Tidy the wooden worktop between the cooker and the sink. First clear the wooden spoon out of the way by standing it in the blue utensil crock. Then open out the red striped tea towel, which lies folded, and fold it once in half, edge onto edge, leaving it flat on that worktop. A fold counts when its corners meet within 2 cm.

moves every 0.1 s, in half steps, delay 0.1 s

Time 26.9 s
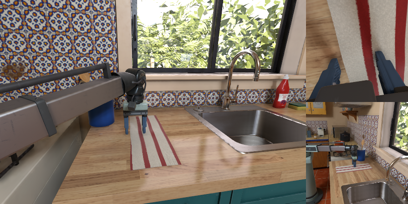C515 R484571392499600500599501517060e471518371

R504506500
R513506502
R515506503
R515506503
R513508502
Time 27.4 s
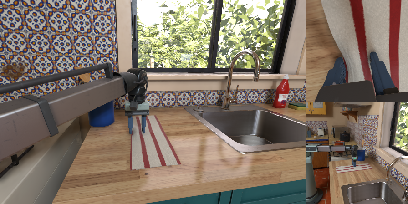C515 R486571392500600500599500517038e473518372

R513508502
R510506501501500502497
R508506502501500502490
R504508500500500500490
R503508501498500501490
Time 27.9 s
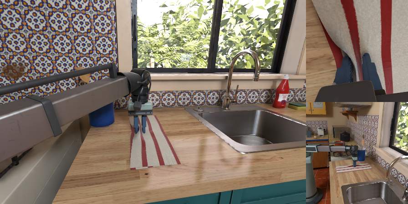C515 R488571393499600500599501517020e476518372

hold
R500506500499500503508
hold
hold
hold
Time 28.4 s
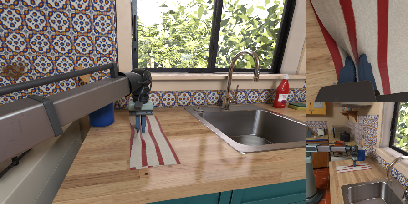C515 R489571393499600500599501517010e476518372

hold
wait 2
R502504499500500500481
R502502499
R502500499
R500500500500500500500
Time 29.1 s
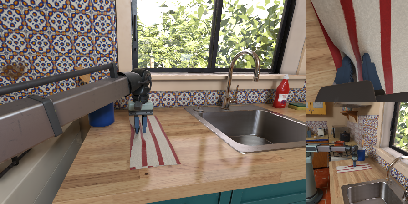C515 R489571393499600500599501517016e476518372

hold
hold
hold
hold
R513482502
R528466505
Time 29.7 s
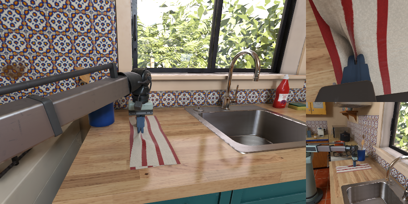C515 R489571393499600500599501517002e476518372

R545464507501498497500
R556472511
R566482512
R570492512
R570498512
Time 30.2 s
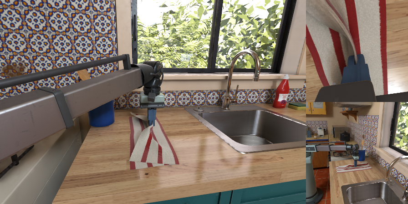C515 R500564395500600500598500518002e486511375

R568500513
R569502510
R572502511
R568500513
R568502513
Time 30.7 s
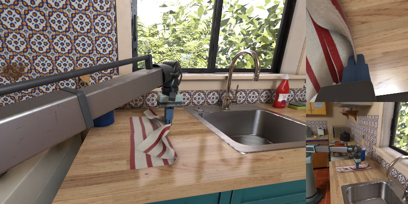C515 R520564399500600500598500518002e504511379

R568510513
R563518511
R552530508
R537536505
R518526504
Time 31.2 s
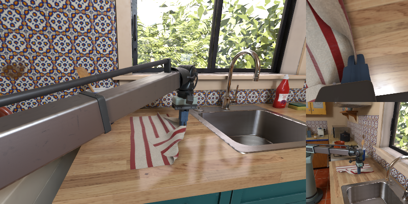C515 R536569401500600500598500518002e519514382

R505508502500500500500
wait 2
R500500500500500500524
R503498501
R507494501
R510486501500502500500
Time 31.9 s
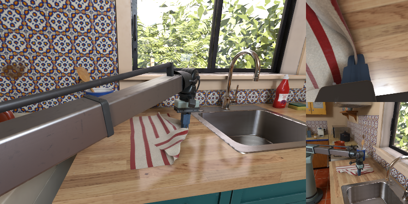C515 R538571402500600500598500518002e521517383

R508470502
R503456501
R487448489
R473454480
R475472484
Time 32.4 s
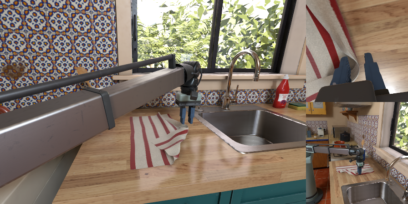C515 R539564402500600500599500517026e522509382

R490490494
hold
hold
R481500494500512500474
R457500487500528500500
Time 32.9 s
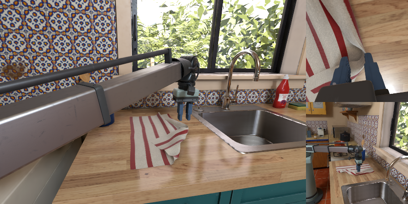C515 R535559399500600500599500516026e519506380

R429500479500546500500
R412502473498558501500
R401506460500566500500
R399514452499564498500
R413534449498554496500
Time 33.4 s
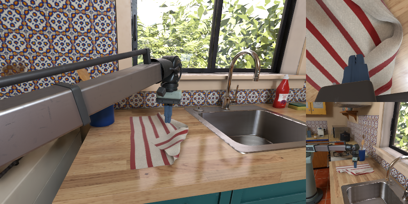C515 R517559393500600500597500476000e502506374

R438552457498538496500
R468556474499520498500
R486546492
R500526500
R500510500
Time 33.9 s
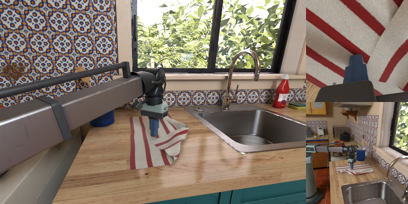C515 R503571384502600499586497449000e488517365

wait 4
R500502500
hold
hold
R502502499500502500540
R504502498500502500540
R509502495500500500540
R512504493500500500540
R516504491500500500540
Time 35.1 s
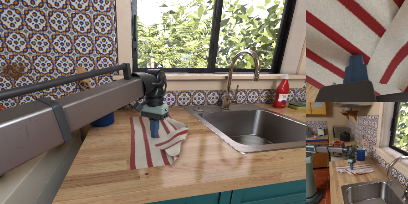C515 R504571384502600499586498449000e488518365

R517502489500500500540
R517502489500500500540
R517502489500500500540
R518504490498500501540
R518504490498500501540
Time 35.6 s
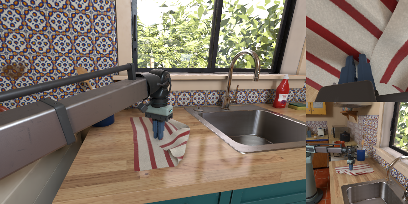C515 R508571382502600499586498449013e492518363

R518502490499500498540
R517504489499500498540
R515504490500500500540
R516504491500500500540
R512504493499500498536
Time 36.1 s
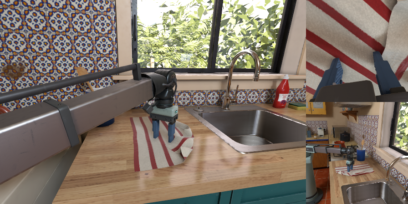C515 R513571379501600499586498449058e496518360

hold
hold
R502504499
hold
hold
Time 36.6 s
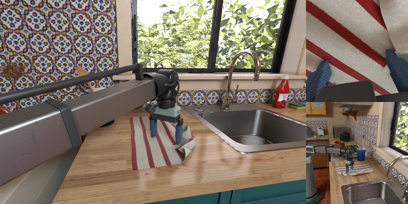C515 R514571378501600499586498449094e498518360

R518502490
R536498478499498498500
R560498463
R570498457
R580498454
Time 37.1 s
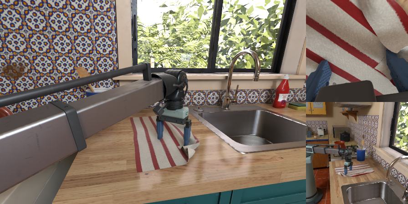C515 R523571373502600499586498449094e503517356

R582496453
R574486455
R567472459
R550456471
R533446482
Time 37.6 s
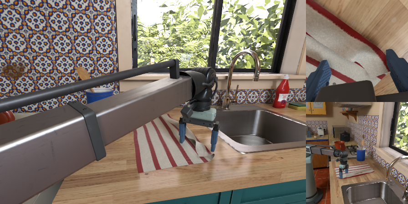C515 R541567362502600499586498450094e521515347

R516458491
hold
hold
R498500501
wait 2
R490502515500488500460
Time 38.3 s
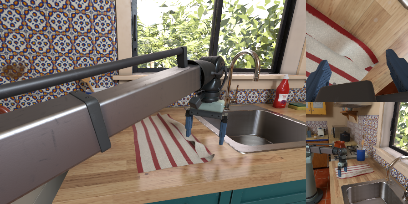C515 R544560360502600499586497449094e525508345

R478502530500474500460
R461504551500456500460
R454504562500444500500
R446506573500436500500
R444510576500432500460
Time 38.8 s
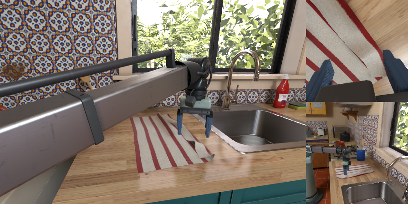C515 R536561371503600499598497481079e519508352

R453528564500442500460
R463544550501456502460
R478550530501474502460
R492538511500490500460
R498522501500498500460
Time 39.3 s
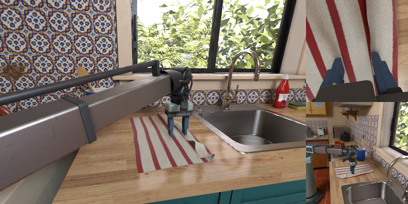C515 R527570384502600500598498521043e509515365

R500508500500500500461
hold
hold
hold
hold
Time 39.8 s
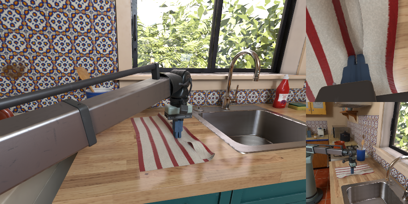C515 R526571384502600500598498521000e509518365

R499502498
hold
hold
R500502500
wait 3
R502502499500502500540
R504502500500502500540
R510502501500500500540
R515502503500500500540
R517502502500500500540
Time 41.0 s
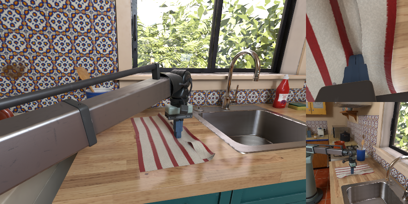C515 R527571384502600500598498521004e510518366

R517502502500500500540
R518502504500500500540
R521502505500502500540
R521502505500502500540
R520502503500500500540
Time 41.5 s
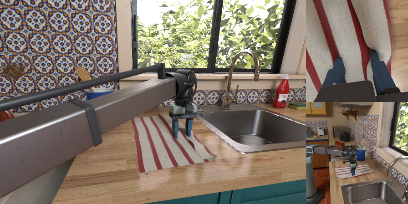C515 R532571385502600500598498521049e514517367

R520502503500500500536
R520502503
R519502506
R518502504
R515502503
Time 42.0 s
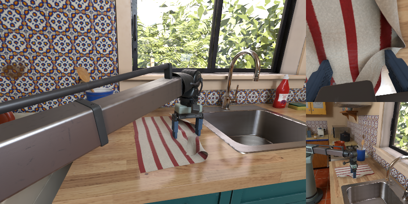C515 R537571386502600500598498521093e519517368

hold
hold
hold
R520498503501500497500
R536492508502500495500
